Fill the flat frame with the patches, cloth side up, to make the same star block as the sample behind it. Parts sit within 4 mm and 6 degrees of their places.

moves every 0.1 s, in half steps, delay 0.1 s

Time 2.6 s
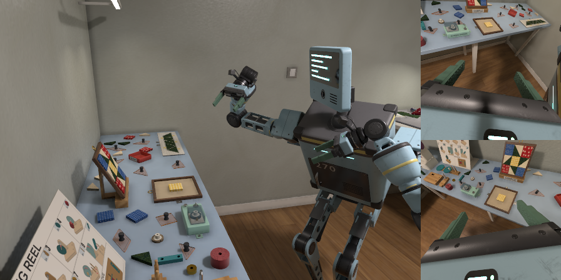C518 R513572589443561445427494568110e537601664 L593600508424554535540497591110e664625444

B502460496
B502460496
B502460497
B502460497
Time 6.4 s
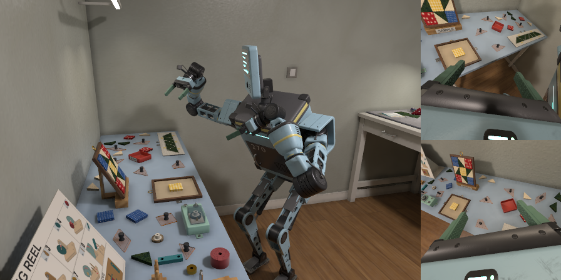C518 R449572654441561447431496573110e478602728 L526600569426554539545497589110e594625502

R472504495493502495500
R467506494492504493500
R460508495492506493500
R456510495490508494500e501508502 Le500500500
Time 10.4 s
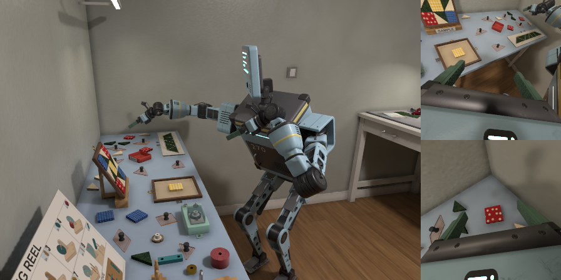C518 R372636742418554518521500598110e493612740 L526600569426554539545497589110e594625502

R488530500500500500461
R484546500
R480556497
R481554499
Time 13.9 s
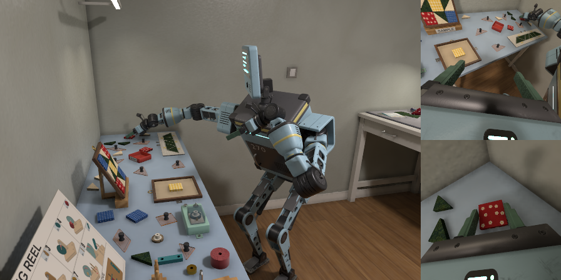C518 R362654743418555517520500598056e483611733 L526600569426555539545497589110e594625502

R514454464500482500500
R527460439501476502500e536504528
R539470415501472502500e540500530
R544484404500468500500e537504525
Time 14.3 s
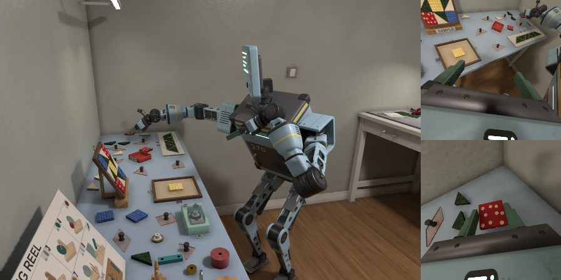C518 R368645731416554503504500600056e490611738 L526600569426554539545497589110e594625502

R546494398499466498500
R547498397498466501500
R549500396498466501500
R548502394499466498500
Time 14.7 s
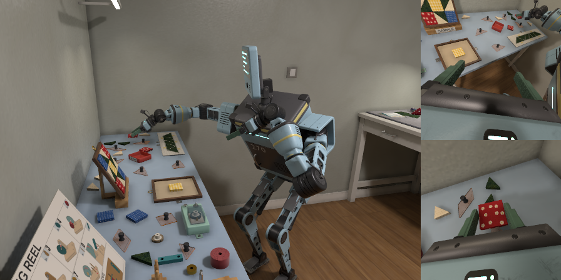C518 R378644709418554482479500598056e497613742 L526600569426555539545497589110e594625502

R548502394499466498500e507496505
R549502396500466500500
R547500397500466500500
R547500397499466498500
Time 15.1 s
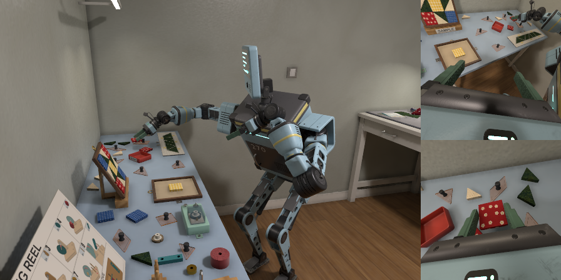C518 R388644686425554462455500589056e498613743 L526600569426554539545497589110e594625502

R547500397499468498500
R547500397498468501500e484492493
R547500397498466501500
R548500399500466500500
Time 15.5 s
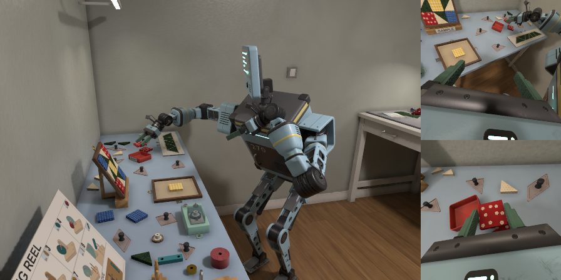C518 R399645663437554445434500575056e495612741 L526600569426555539545497589110e594625502

R548498399500468500500
R548500399500468500500
R548500399500466500500
R547500400500466500500
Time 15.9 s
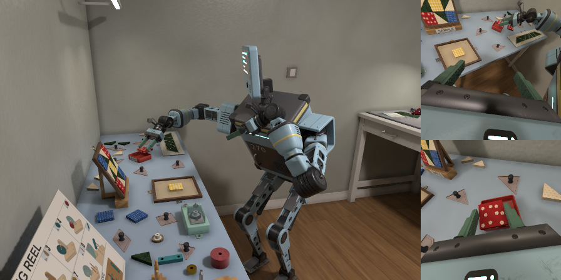C518 R409644641452554431418500557056e487611736 L526600569426555539545497589110e594625502

R547500400500468500500
R548500402500468500500
R548498402500468500500
R546500403500468500500
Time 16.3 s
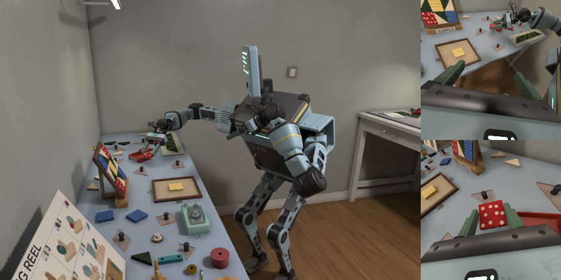C518 R420644619471555421406500535056e477608727 L526600569426555539545497589110e594625502

R546500403500468500500
R546500403500468500500
R546500403500468500500e453490430 Le502500499
R548502402500468500500
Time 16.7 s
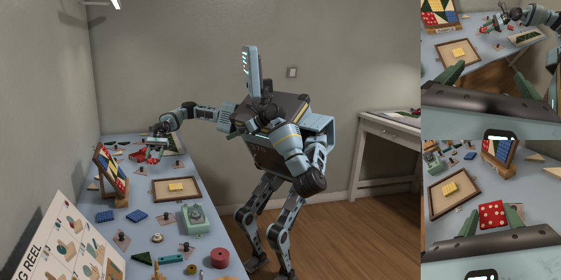C518 R430644597491555417401500510056e466604713 L526600569426554539545497589110e594625502

R545504405500470500500
R541506410498472501500
R539512418500474500500
R532518436500478500500
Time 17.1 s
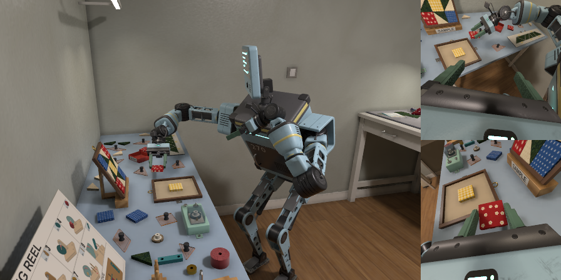C518 R440646577510555417401500488056e458604695 L526600569426555539545497589110e594625502

R523520452500482500500
R514520471500488500500
R506514487498494501500
R501508497
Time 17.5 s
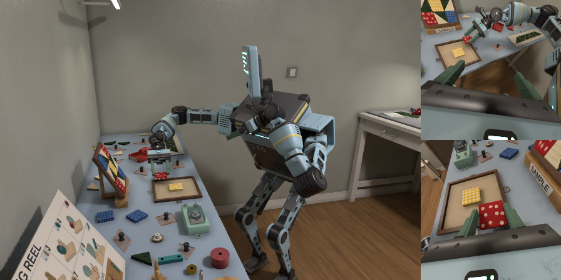C518 R443650570518554418402500478056e456606688 L526600569426555539545497589110e594625502

hold
hold
hold
R502502487502498499500
R502504476
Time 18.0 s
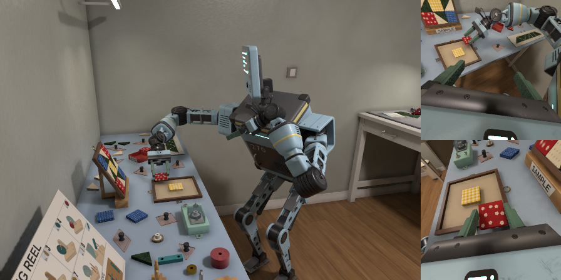C518 R443650569519554418402500478056e456607686 L526600569426554539545497589110e594625502

R504504470
R503504473
R503504482
R501504490500498500500
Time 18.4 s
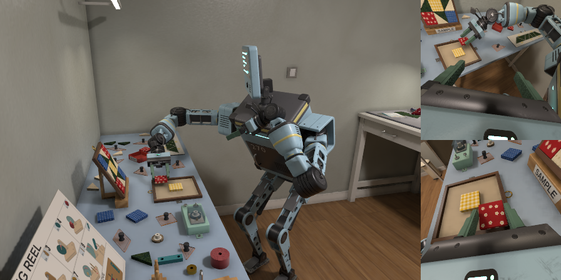C518 R444651563519555418403500477056e455607681 L526600569426555539545497589110e594625502

R498506497
R499506498
R500508500e500498500
R500510500e500494496
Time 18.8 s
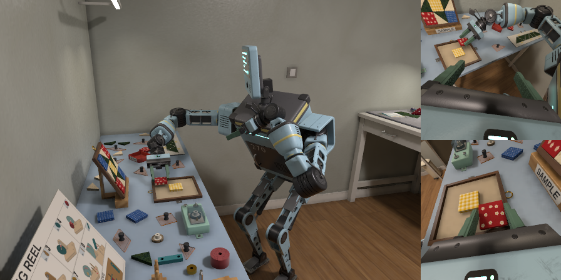C518 R444653563520555419403500477056e455607680 L526600569426554539545497589110e594625502

R500510500e500494496
R500508500e500498500
R498506504e500496500
R496500505e501500506
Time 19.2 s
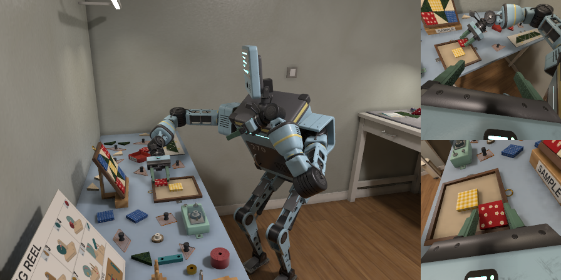C518 R444654563520554418403500476056e455606680 L526600569426555539545497589110e594625502

Re500500500
hold
hold
hold
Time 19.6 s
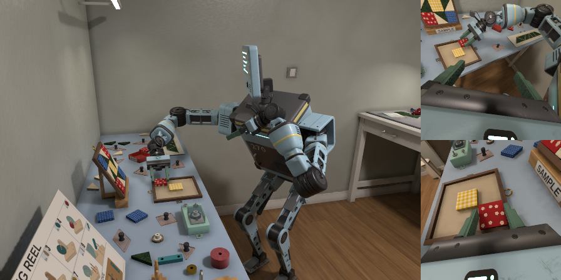C518 R444654563520554418403500477056e455606680 L526600569426554539545497589110e594625502

R498500501500500500510
R498500501500500500509
hold
hold
hold
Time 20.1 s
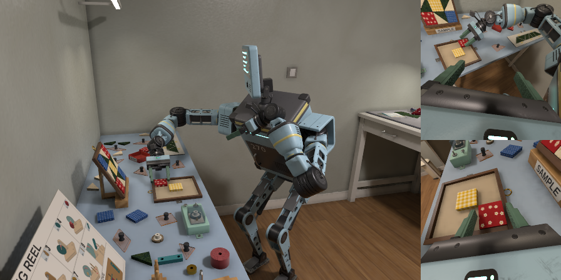C518 R443654563520554418403500477065e455606680 L526600569426554539545497589110e594625502

hold
R501488502
R500476504500502500500
R493466520500504500500
R488464539500508500500
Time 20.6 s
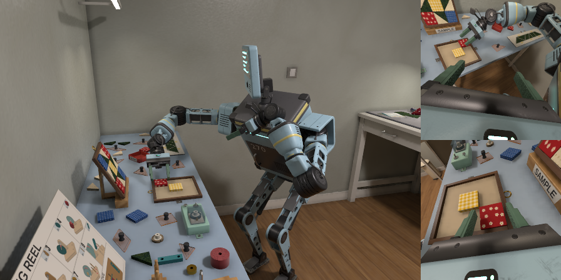C518 R443650565519554418402500478065e455604682 L526600569426554539545497589110e594625502

R478468566503512501500
R472478585503514501503
R468488594502516499500
R469496598502516499500
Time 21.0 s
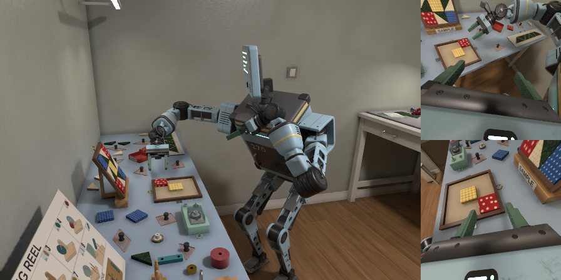C518 R437645582509556417401500489068e460600698 L526600569426554539545497589110e594625502

R469500598502516499500
R469500598502516499500
R468500597503516501500
R468500597503516501500
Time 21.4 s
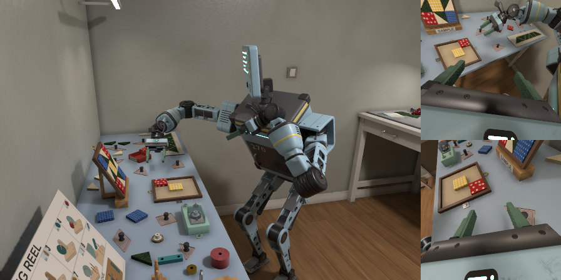C518 R430645604499557418400500501068e468603716 L526600569426554539545497589110e594625502

R467500599502518499503
R467502599502518499500
R467502599503516501500
R466500598503516501500
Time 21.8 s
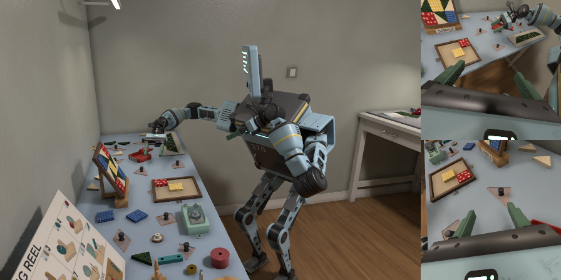C518 R423645626488558419401500515071e479609729 L526600569426554539545497589110e594625502

R466500598502516499500e546520540
R465500600502516499500e543514535
R465500600503516501500e540512530
R467500599503516501500
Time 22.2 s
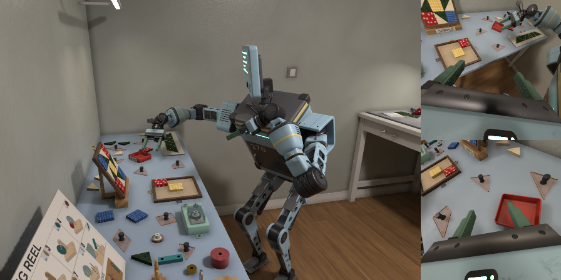C518 R415645648479559422404500527071e489613737 L526600569426555539545497589110e594625502

R467502599502518499500
R466506598502518499500
R467510592502516499500
R471514586502514499500
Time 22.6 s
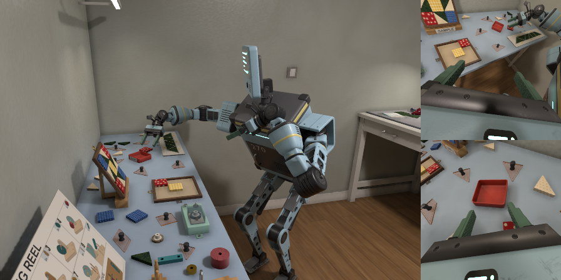C518 R408646670469560426408500539071e496616741 L526600569426554539545497589110e594625502

R477520568502512499500
R484524548503510501500
R491522528
R495516515500504500500
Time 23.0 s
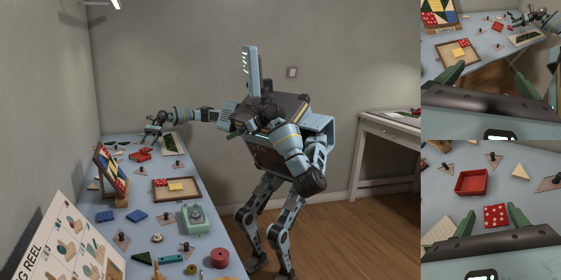C518 R404651681464561429411500545071e498618742 L526600569426554539545497589110e594625502

hold
hold
hold
hold
R499504494
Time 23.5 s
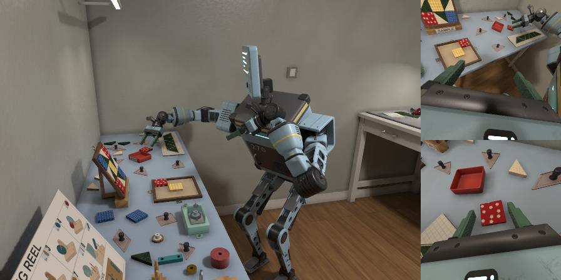C518 R404652682464561429411500546071e498618742 L526600569426554539545497589110e594625502

R496510489
R495512487500502500500
R495514491
R497518495
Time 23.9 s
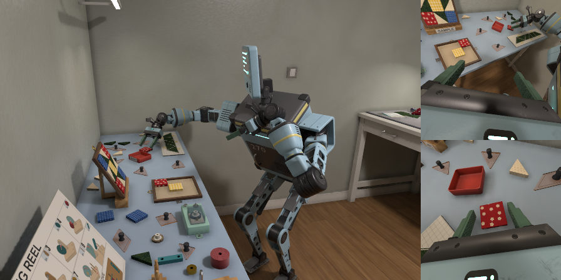C518 R403654680463561430412500547071e497618742 L526600569426554539545497589110e594625502

R499516498
R500512500
R500506500e498490501
Re497494499
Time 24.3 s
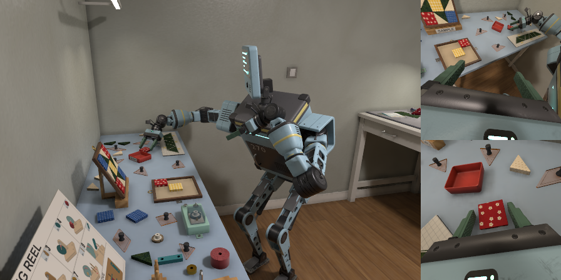C518 R403657679463561430412500547071e497618742 L526600569426555539545497589110e594625502

hold
hold
R501502502502500499480
hold
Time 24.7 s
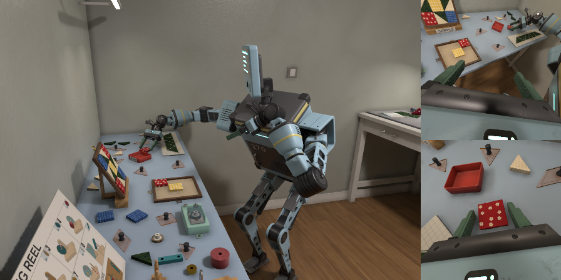C518 R403657679463561430412500547064e497618741 L526600569426554539545497589110e594625502

R500500500500500500500
hold
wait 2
R500488500
R501474502500502500500
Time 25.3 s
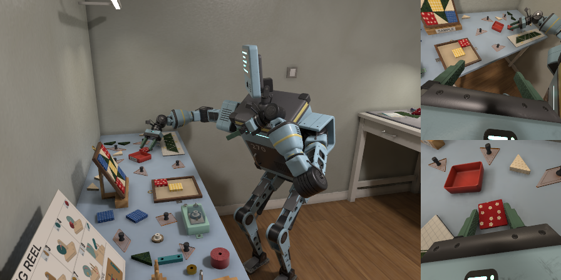C518 R403656679463561430412500547056e497618742 L526600569426554539545497589110e594625502

R508458507500508500500
R517448513500514500500
R532444528500518500500
R546448540500520500500e565496530
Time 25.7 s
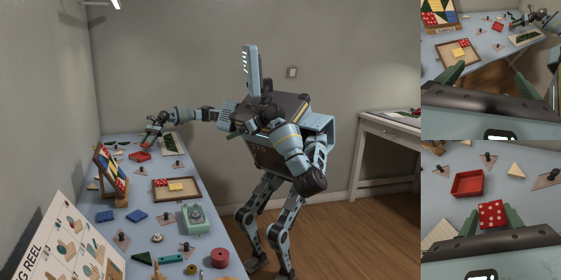C518 R405647682458561433416500554056e503617745 L526600569426554539545497589110e594625502

R546460540498518501500
R538474534500514500500
R525486523500510500500
R515496514
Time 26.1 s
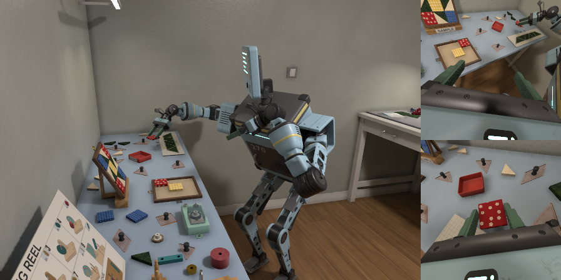C518 R414639690449561439423500564056e515617749 L526600569426554539545497589110e594625502

hold
R503500501
hold
hold
hold
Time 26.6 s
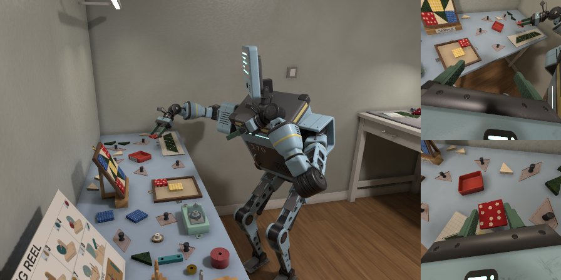C518 R416639691449561440424500565056e516617750 L526600569426554539545497589110e594625502

B501501500
B503504501
B505507502
R501500497500502500500 B507509503
B509512504
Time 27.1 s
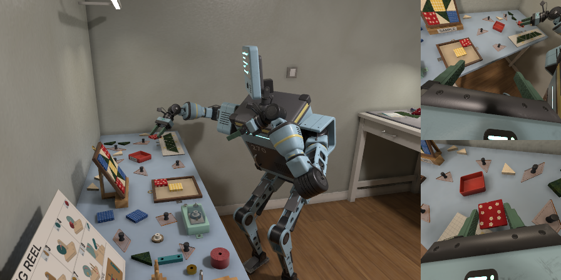C518 R416639687449561440424500565056e516617746 L527600566426554539544497590110e595625498

B511515504
B513517504
B515519505
B517521507
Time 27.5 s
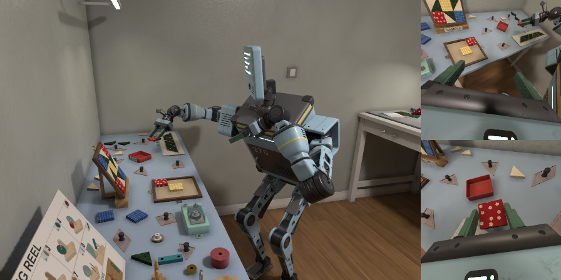C518 R416639676449561439423500564056e516617736 L529600556425555538543497590110e598625489

B519524507
B520526507
B522528508
B523530509
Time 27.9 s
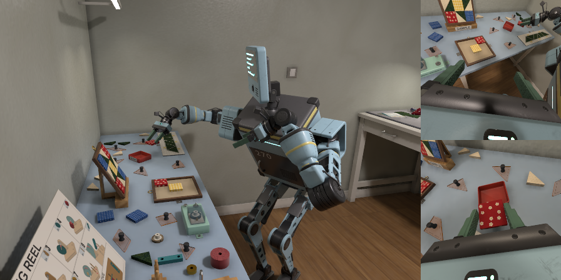C518 R417639657451561438422500562056e515617720 L532600540424555536541497591110e602625475

B524532509
B525533509
R500498500 B527534510
B528536511
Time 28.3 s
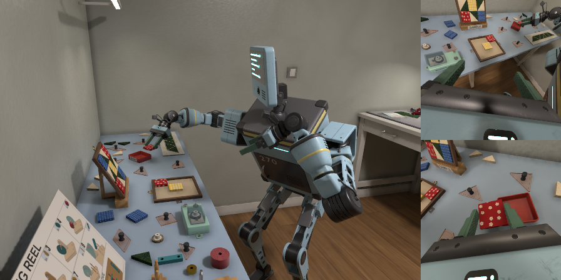C518 R418639634452561437420500560056e514617699 L537600520423554534538497592110e609625457

B528537511
B529538511
B530539511
B530539511
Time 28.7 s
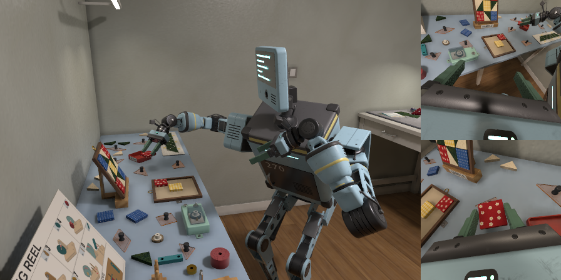C518 R420639607455561435418500557056e514617675 L543600497422555531535497594110e617625437

B531540511
B531540511
B530540512
B530540512
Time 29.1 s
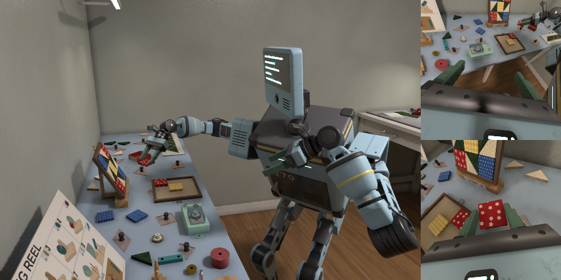C518 R424639579457561433416500554056e515617651 L550600473421555528532497595110e626625416

B530540511
B530539511
B530538511
B529537511
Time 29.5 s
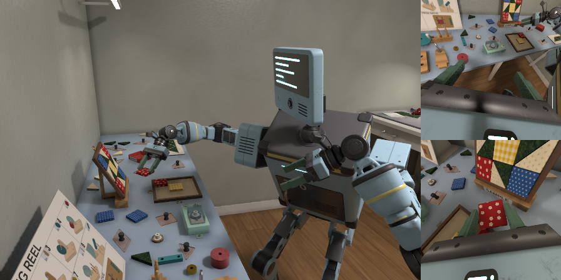C518 R428639551459561432414500551056e517617626 L558600450420554526529497596110e636625395

B528537510
B527536510
B526534510
B525532510
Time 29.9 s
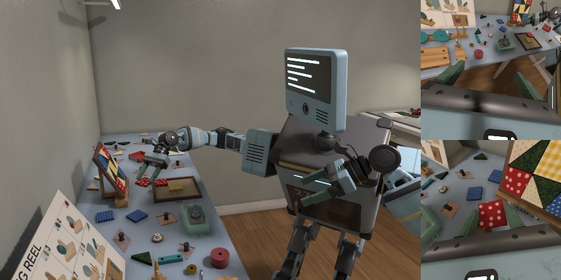C518 R433639526461561431413500549056e520617604 L566600429419554523526497597110e646625377

B524530509
B522529508
B521527507
B519525507
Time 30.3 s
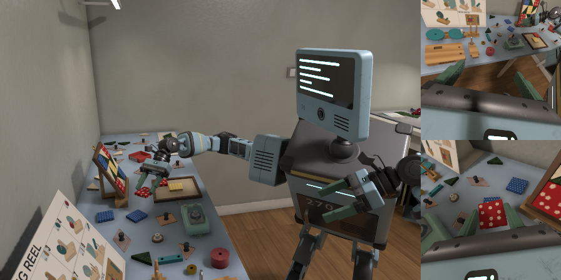C518 R438639506463561430411500546056e522617586 L573600412419554521523497597110e654625362

B518522507
B516520506
B514518505
B512516504
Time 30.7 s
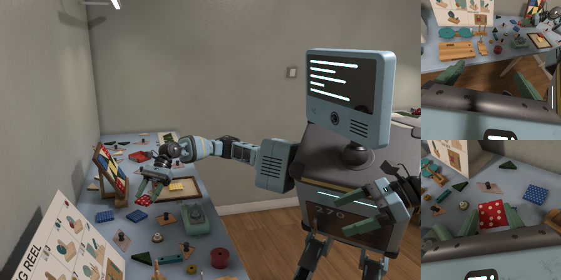C518 R441639491464561429411500545056e524617573 L578600400418554520521497598110e660625352

B510513504
B508510503
B506508502
B504505501
